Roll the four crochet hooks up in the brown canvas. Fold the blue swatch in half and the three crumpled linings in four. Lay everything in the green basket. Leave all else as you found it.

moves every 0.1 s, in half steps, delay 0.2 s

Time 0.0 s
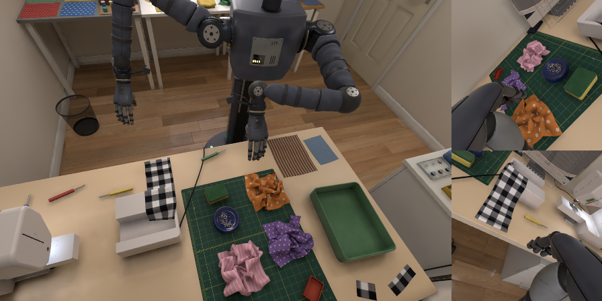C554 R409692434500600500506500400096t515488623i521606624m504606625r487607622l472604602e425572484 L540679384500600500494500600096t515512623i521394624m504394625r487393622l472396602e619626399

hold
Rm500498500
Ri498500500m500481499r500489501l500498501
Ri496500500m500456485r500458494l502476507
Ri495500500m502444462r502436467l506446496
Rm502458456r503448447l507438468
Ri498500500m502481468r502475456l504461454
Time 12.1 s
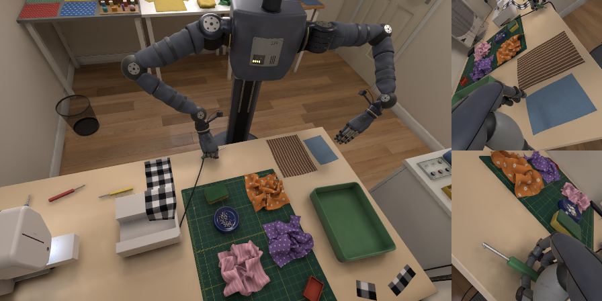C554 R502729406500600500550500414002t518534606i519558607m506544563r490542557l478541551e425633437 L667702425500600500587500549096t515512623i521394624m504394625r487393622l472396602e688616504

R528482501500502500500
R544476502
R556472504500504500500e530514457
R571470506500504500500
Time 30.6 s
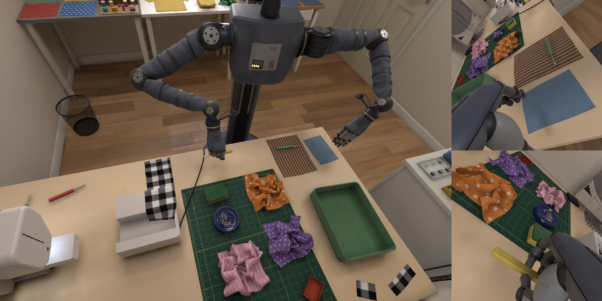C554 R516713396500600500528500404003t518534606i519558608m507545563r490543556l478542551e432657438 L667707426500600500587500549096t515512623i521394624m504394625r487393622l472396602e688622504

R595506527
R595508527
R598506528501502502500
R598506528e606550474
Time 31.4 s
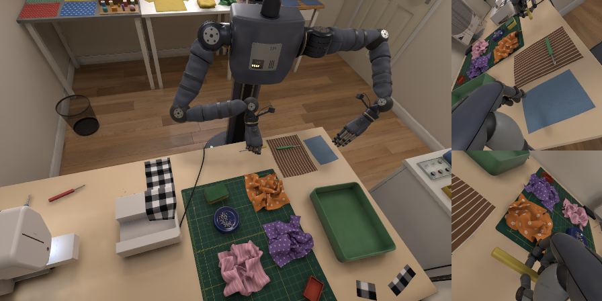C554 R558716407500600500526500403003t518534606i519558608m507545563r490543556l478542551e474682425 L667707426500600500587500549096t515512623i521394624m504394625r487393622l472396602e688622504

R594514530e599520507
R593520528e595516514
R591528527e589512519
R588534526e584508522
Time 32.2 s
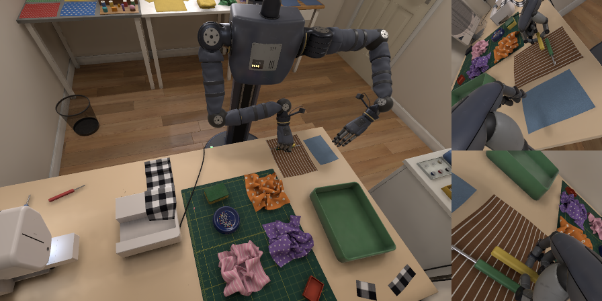C554 R597726418499600500526500403003t518534606i519557608m507545563r490543556l478542551e512687431 L667707426500600500587500549096t515512623i521394624m504394625r487393622l472396602e688622504

R513506504e512500505
R504502503
hold
hold
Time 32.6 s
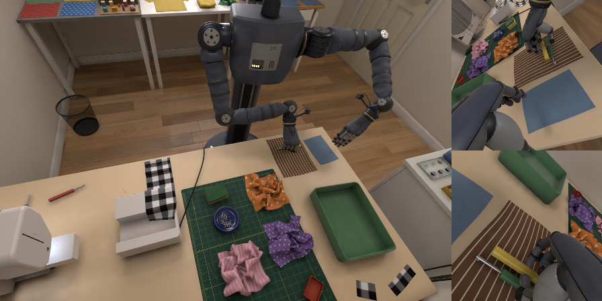C554 R602728420500600500526500403003t518534606i519557608m507545563r490543556l478542551e516687432 L667707426500600500587500549096t515512623i521394624m504394625r487393622l472396602e688622504

R499508498
R500516496
R499514498
hold
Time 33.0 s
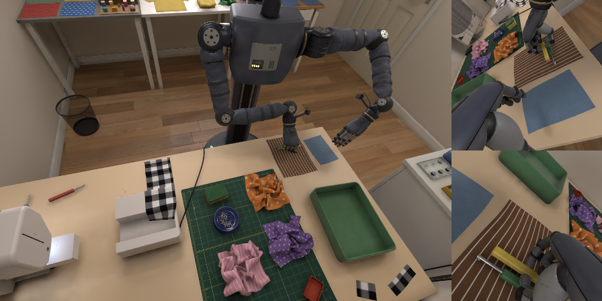C554 R602730419500600500526500403003t518534606i519557608m507545563r490543556l478542551e516688433 L667707426500600500587500549096t515512623i521394624m504394625r487393622l472396602e688622504

hold
R500502500500502500500
hold
hold
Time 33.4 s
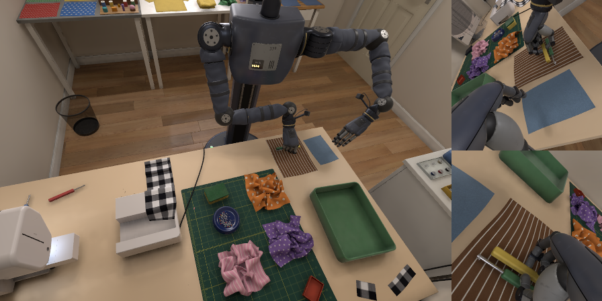C554 R603731419500600500525500403003t518534606i519558608m507545563r490543556l478542551e516688433 L667707426500600500587500549096t515512623i521394624m504394625r487393622l472396602e688622504

Rt500502500i500496498
Rt500501500i500499499
Rt500499500i500501500
Rt500497500i500502500
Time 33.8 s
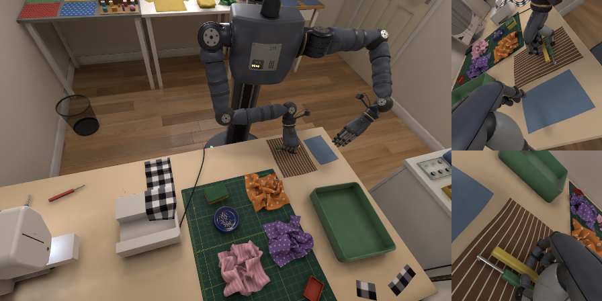C554 R603731419500600500525500403003t518534606i518558608m507545563r490543556l478542551e516688433 L667707426500600500587500549096t515512623i521394624m504394625r487393622l472396602e688622504

Rt500495502i500503500
Rt500495502i500504500
Rt500496501i500503500
Rt500496500
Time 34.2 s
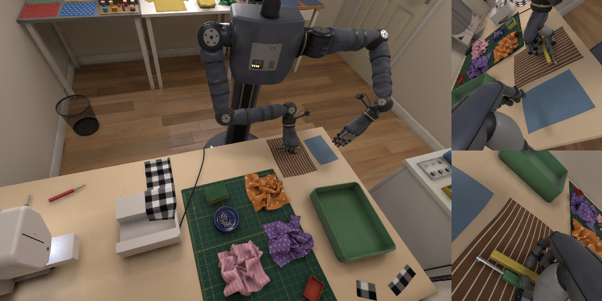C554 R603730419500600500525500403007t518531606i519561608m507545563r490543556l478542551e516688433 L667707426500600500587500549096t515512623i521394624m504394625r487393622l472396602e688622504

Rt500496500
hold
hold
Rt501498501
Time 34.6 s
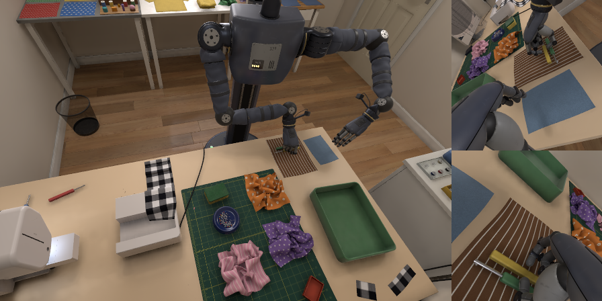C554 R603731419500600500525500403011t518528605i519563608m507545563r490543556l478542551e516688433 L667707426500600500587500549096t515512623i521394624m504394625r487393622l472396602e688622504

hold
hold
R497492499t499495501i499505500m500499503r500499502l500499501 L496498497
R495480498m500499506r500496504l501497503 L495496494
R491466496t499497501r500499505l500499504 L489496488
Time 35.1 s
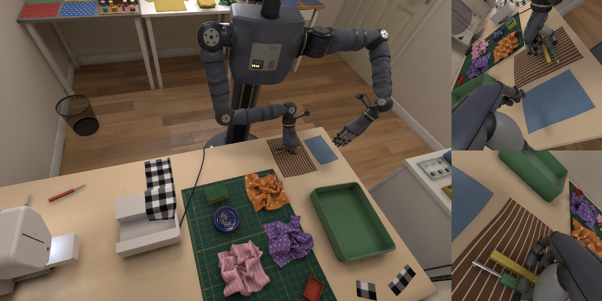C554 R602730419500600500525500403012t519527606i518563608m507545563r490543556l478542551e516688433 L667707426500600500587500550096t515512623i521394624m504394625r487393622l472396602e688622504

R486454494t499502500m500500506r500499503l500499503 L485494483500498500500
R469450489500498500500m500500506r500501505l501500506e475490474 L483492480500496500500
R452454482500494500500 L482490478
R440464475500494500500 L478490475500498500500
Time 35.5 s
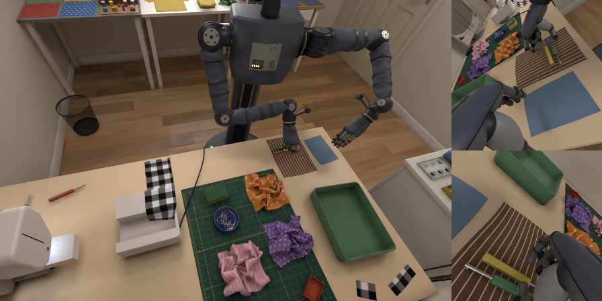C554 R600723419500600500525500403017t517524607i518568608m507544570r490541560l478540555e513687430 L665706423500600500586500550096t515512623i521394624m504394625r487393622l472396602e688622501

R434474473500494500500m500500501r500500502 L478492475500496500500
R433478472 L478492475
R433482472501496502500r500499501e430488478 L478490475500498500500
R431486471501496502500m500500501r500499501e426484480 L478490475500496500500
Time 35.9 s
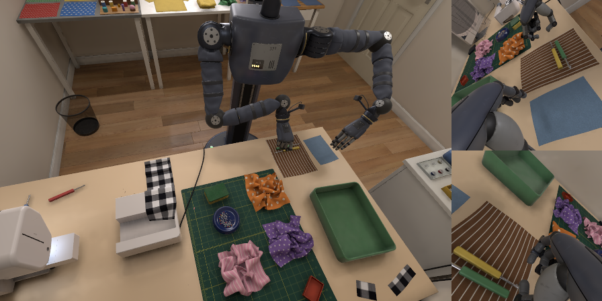C554 R589716414500600500529500404015t517525606i518568608m507544573r490541564l479539559e503686426 L661705418500600500585500552096t515512623i521394624m504394625r487393622l472396602e689621498

R431488471500494500500e423484486 L480492474
R430488473e421482491 L479490477500498500500
R429488472500496500500 L479490477500498500500
R430486473500494500500 L478490475500496500500
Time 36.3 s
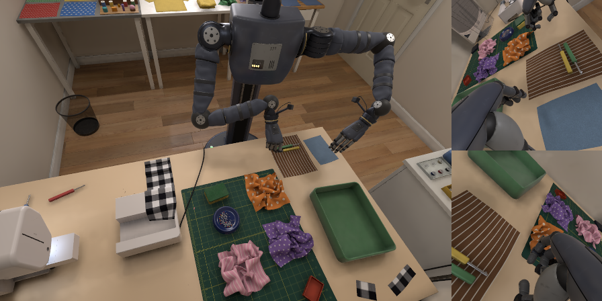C554 R572712407500600500533500405015t517526606i518568608m507544574r490540566l479539559e483682422 L656703412500600500584500554096t515512623i521394624m504394625r487393622l472396602e690621492

R431486475500492500500 L478492475500496500500
R431486475500492500500 L480492474
R429486476501490502500 L481492476500498500500
R429486476501488502500e415452506 L479490477500496500500
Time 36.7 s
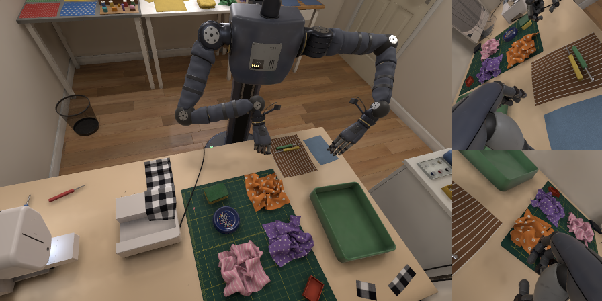C554 R557709402500600500537500407015t517526606i518568608m507544574r490540566l479539559e465676423 L651701407500600500583500556096t515512623i521394624m504394625r487393622l472396602e691620487

R429484476500488500500e415446510 L478490475498496501500
R429486476500490500500 L480490474498496501500
R429486476500490500500 L478490475
R429488476500488500500 L478490475500498500500
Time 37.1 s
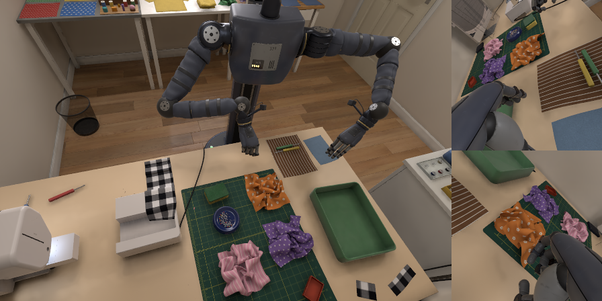C554 R541706397500600500545500411015t517526606i518568608m507544574r490540566l479539559e448665426 L647699402499600500581500558096t515512623i521394624m504394625r487393622l472396602e691620482

R429486476500488500500 L478492475500496500500
R427488477502488499500 L481492476
R428488479502490499500 L479492477500498500500
R428488479500490500500 L479490477500496500500
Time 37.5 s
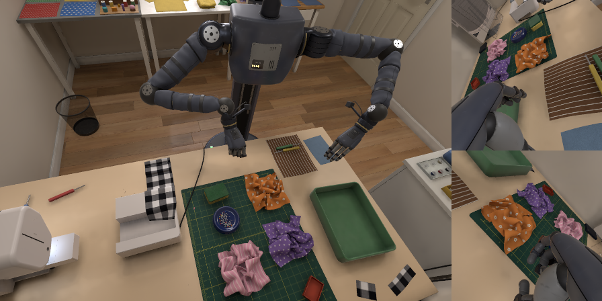C554 R526703392500600500552500415015t517526606i518568608m507544574r490540566l479539559e433653433 L642697396499600500580500560096t515512623i521394624m504394625r487393622l472396602e691620476

R430488478500488500500 L481490476
R436492481500490500500 L482492478500498500500
R447494485499492498500 L485494481499498498500
R460494489500494500500 L489496488
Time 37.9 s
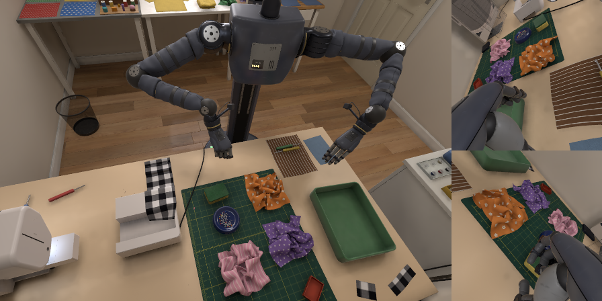C554 R511701387500600500559500419015t517526606i518568608m507544574r490540566l479539559e423641442 L638695391499600500579500561096t515512623i521394624m504394625r487393622l472396602e691619470

R473496491500496500500 L494496492500498500500
R487498498
L499500498
R500500500
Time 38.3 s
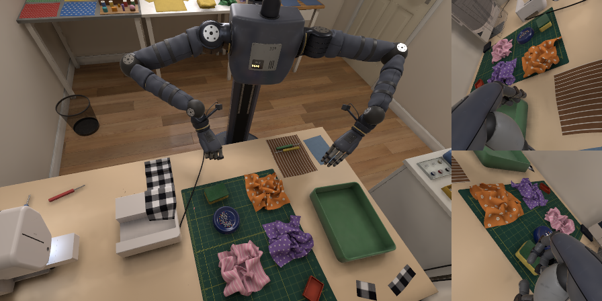C554 R503700385500600500562500422015t517526606i518568608m507544575r490540566l479539559e420636446 L636694389500600500578500562096t515512623i521394624m504394625r487393622l472396602e690619467

hold
hold
B500500496
B500500490
B500500482
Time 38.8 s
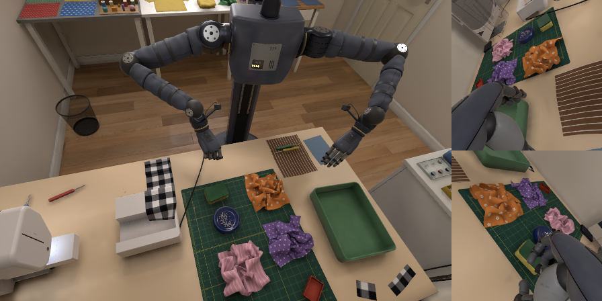C554 R503700385500600500562500422015t517526606i518568608m507544575r490540566l479539559e420636446 L636694389500600500578500562096t515512623i521394624m504394625r487393622l472396602e690619467

B500500475
R498500501 B500500468
R498500501 L497500499 B500500461
R498500501 B500500454
